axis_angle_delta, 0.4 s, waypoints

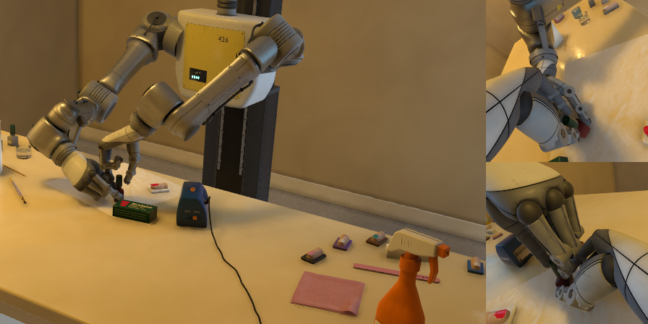R 733 102 21, -50 63 -59, 78 63 0, 6, tips 16 36 133, 17 68 135, 7 48 67, -11 46 60. L 731 104 62, -1 2 -100, -25 97 2, 12, tips 15 -30 134, 17 -71 135, 6 -47 80, -11 -44 71. Camera 1949 1025 637, -85 -41 -32, -46 88 8

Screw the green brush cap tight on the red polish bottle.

right position: 0.0 0.0 -0.4; rotation: -0.25 0.31 -0.92 0.5; gripper: 0.0; thumb: 0.3 3.2 -1.4; index: 0.5 -3.4 -1.6; middle: 0.0 0.0 0.0; ring: 0.0 0.0 0.0
left position: 0.1 0.0 0.1; rotation: -0.01 -0.03 1.00 34.0; thumb: 0.0 0.1 0.0; index: 0.0 0.0 0.0; middle: 0.1 0.0 0.0; ring: 0.0 0.0 0.0
